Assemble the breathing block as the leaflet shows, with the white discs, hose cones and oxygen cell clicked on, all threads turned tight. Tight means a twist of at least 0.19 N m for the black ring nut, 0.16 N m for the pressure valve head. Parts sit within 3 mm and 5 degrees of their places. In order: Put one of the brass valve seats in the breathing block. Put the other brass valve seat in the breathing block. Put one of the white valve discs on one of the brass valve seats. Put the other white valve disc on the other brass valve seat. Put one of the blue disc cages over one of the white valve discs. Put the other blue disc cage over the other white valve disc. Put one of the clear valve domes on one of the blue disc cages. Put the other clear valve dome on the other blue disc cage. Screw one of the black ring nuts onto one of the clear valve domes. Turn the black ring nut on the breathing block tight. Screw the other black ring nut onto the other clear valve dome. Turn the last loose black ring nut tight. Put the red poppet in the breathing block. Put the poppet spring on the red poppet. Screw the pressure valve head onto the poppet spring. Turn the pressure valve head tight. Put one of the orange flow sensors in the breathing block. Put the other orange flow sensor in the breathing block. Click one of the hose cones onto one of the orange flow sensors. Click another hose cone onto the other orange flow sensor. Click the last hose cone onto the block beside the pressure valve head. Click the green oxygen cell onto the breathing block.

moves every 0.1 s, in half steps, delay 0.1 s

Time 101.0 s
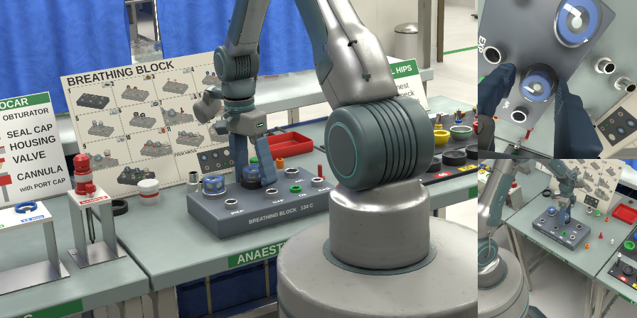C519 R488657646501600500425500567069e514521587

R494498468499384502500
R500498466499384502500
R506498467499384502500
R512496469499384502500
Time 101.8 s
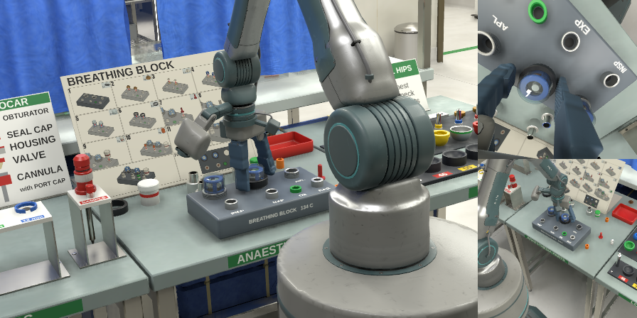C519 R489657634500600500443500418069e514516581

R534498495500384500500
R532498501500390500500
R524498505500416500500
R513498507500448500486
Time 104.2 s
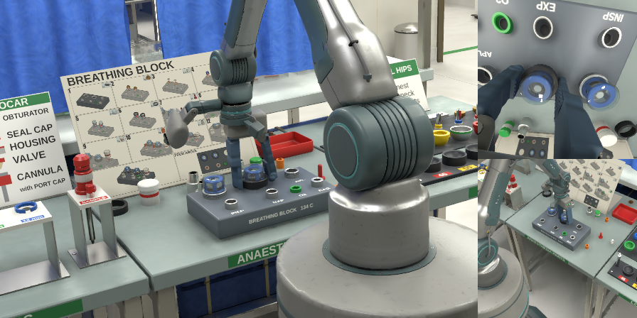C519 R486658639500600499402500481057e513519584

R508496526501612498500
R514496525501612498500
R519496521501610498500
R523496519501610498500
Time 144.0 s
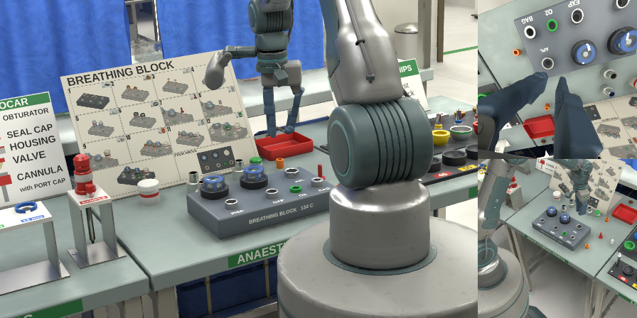C519 R508636657500600500400500500019e527514582

R549520531500386500500
R550518534502386501500
R550520534503386500500
R548520532501388498500
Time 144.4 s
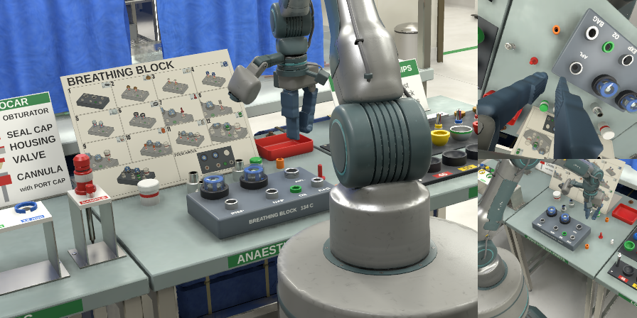C519 R518641664500600500431500427019e531518588

R548524530501390498500
R542532528501402498500
R535544523501420498500
R522552514501448498500
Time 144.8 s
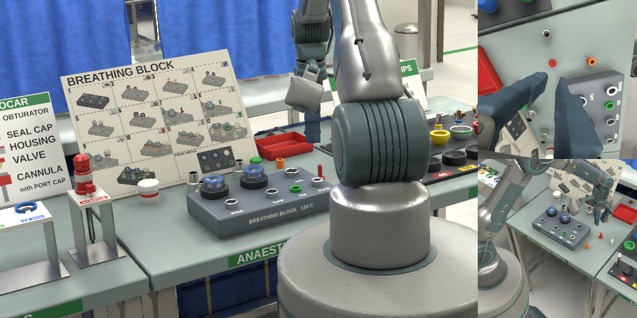C519 R528647671500600501502501400019e535523595

R511554505500472500500
R503542500500488500500
R501526498501496498500
R500510497
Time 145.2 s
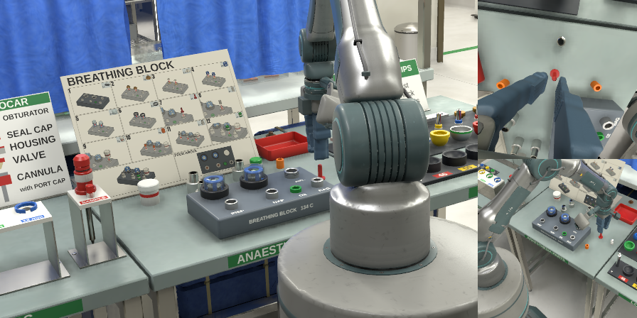C519 R532658673500600500529500404019e536529601

hold
hold
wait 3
R497496498
hold
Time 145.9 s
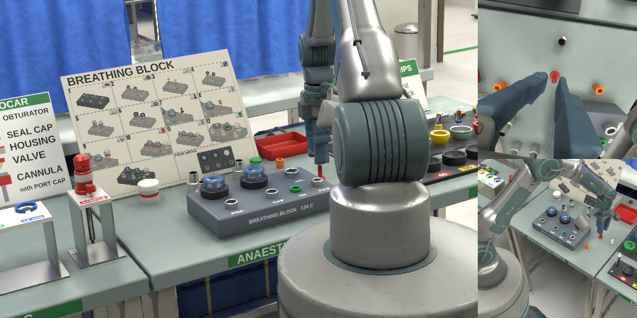C519 R532659673500600501529500404019e536530601

hold
hold
R500500497
R500506497
R500514497
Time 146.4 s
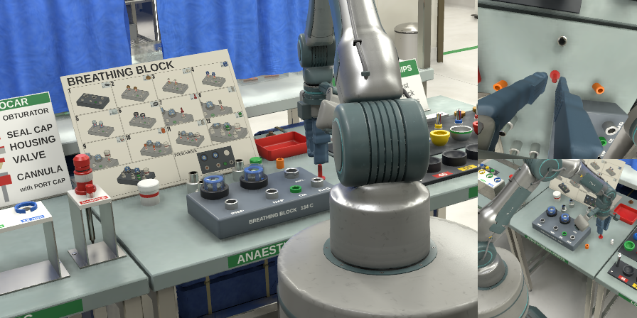C519 R531660673500600501529500404019e536530601

R500520497
R500522497
R500522497
R498516499
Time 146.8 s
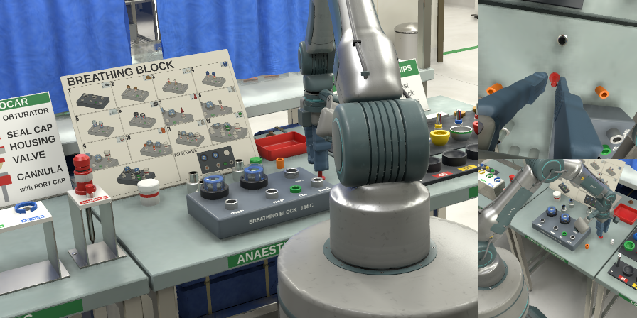C519 R531664673500600500529500404019e536532603

R497506500
R498500499
hold
R500498497500500500489
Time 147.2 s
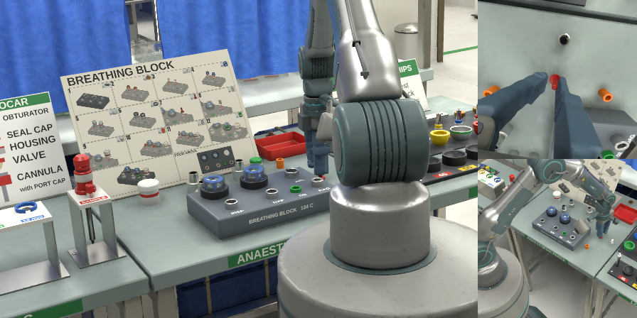C519 R531666673500600501529500404019e536533605

hold
hold
hold
hold
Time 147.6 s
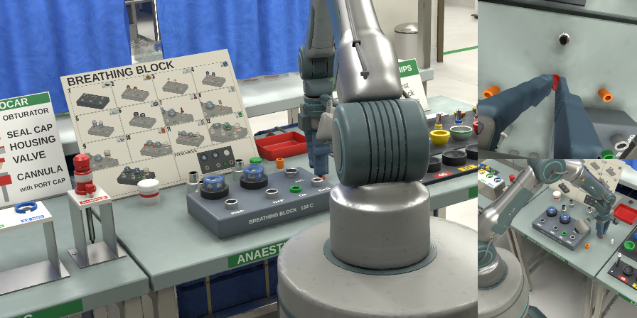C519 R531666673500600500529500404009e536534605

hold
R498492499
R498482499
R498464496
R494446491
R485436477
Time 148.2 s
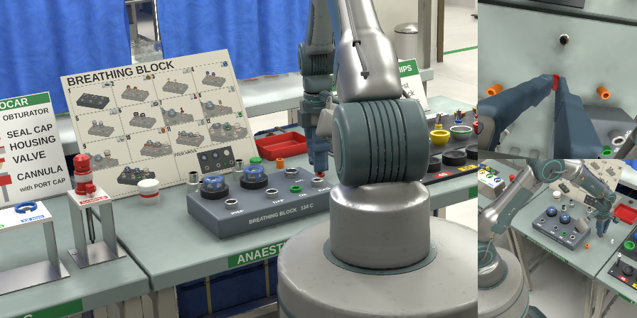C519 R531663673500600500529500404009e536532603

R471436459498500499500
R458446442496500499500
R448458428496500499500
R446476424496500499500
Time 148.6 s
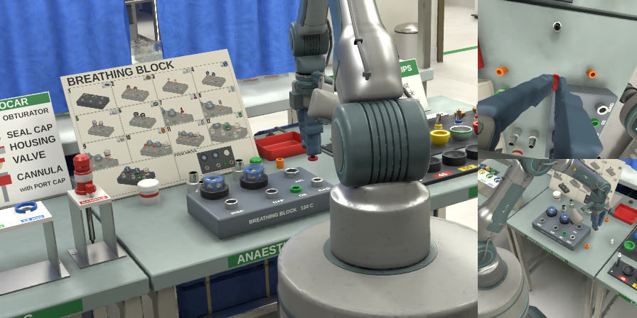C519 R527652668501600500529500404009e533523594

R448490428496500499500
R460502446496500499500
R476506465
R489504482
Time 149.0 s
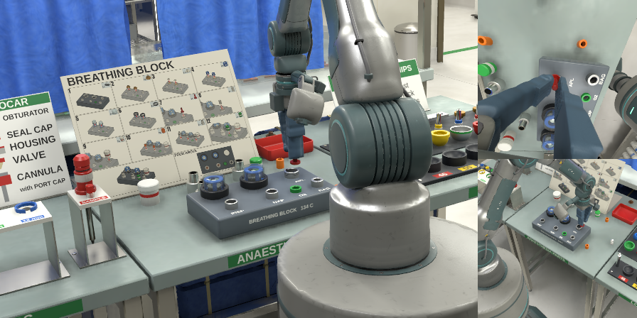C519 R516648652502600497529497404009e529517586

hold
hold
hold
R498500499
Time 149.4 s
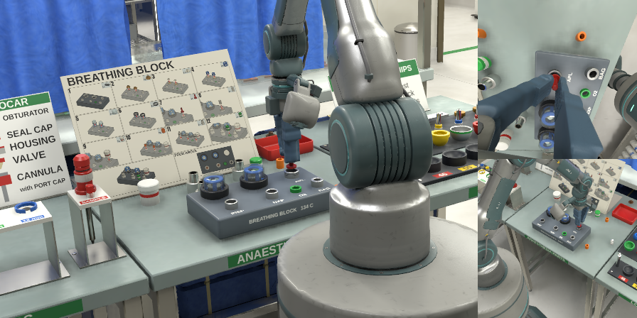C519 R514649650502600497529497404009e528516586

R497502498
R498504496
R500506497
R500508497
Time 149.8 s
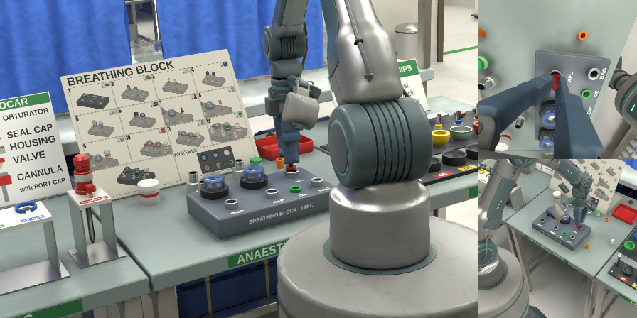C519 R514650650501600497529496404009e528517586

R501508498
R501508498
R500510497
R500510497
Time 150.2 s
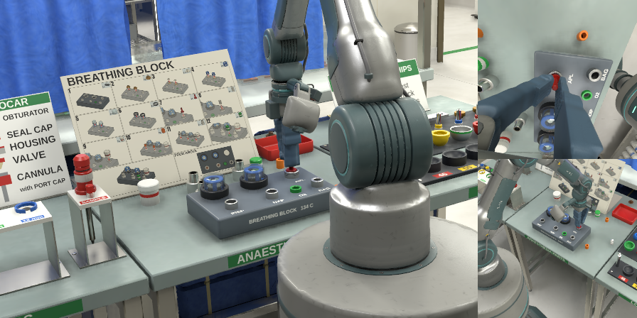C519 R514652650501600497529496404009e527518587

R500506497
R500506497
hold
R500500497500500500509
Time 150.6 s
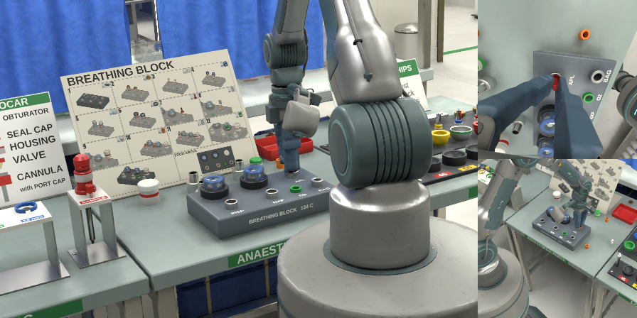C519 R514654650501600497529496404009e527518588

hold
hold
hold
hold
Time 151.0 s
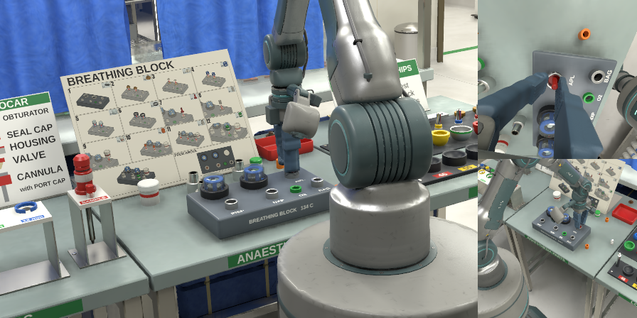C519 R514654650501600497529496404018e527519588

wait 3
R501484498
R502468497
R504446498
R508430503500500500506
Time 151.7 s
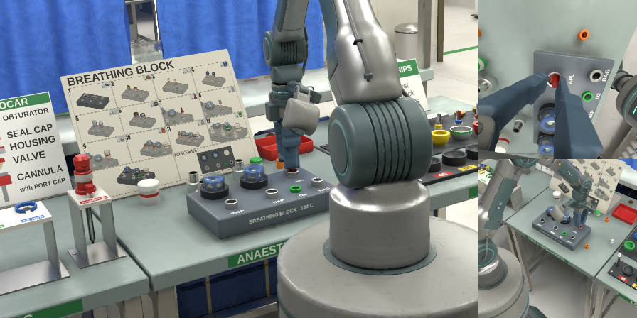C519 R514651650501600497529496404018e527517587

R525430520
R545448537
R569482558502500501500
R586512572504500501500
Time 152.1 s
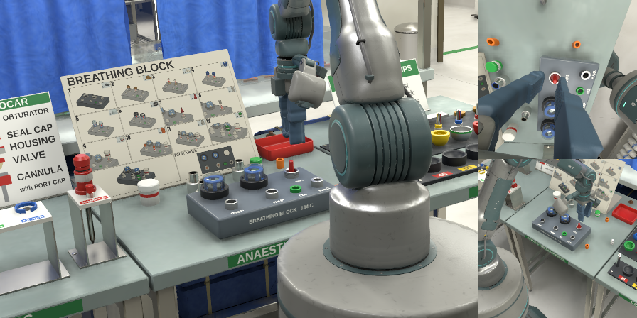C519 R519639654501600497529497404024e531514582

R596536579
R593548580504500501500
R581556569
R566558555506500499500
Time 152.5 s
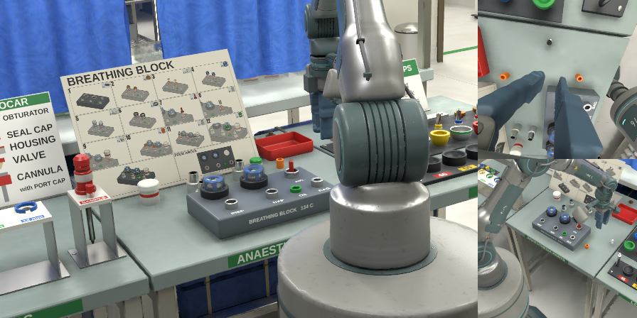C519 R537645670500600498529498404024e539522594

R543560536
R521558518
R508544506
R500528500
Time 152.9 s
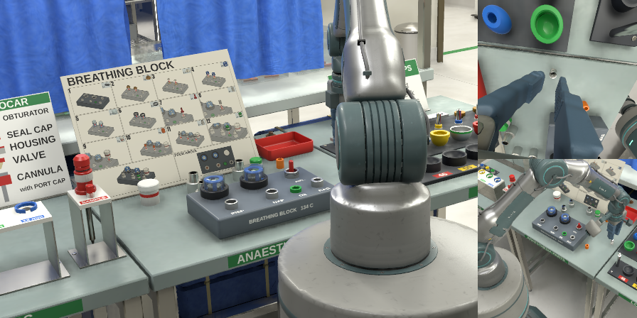C519 R548657678500600500529500404024e545532604

R500510497
R498502496
hold
hold
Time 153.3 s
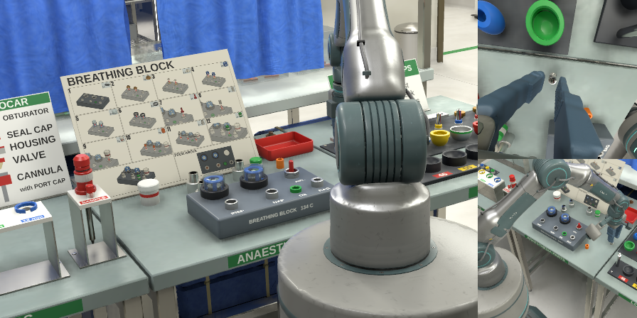C519 R548661679500600500529500404024e545534605

R498502499
R498506499
R500514497
R500518497
R500520497
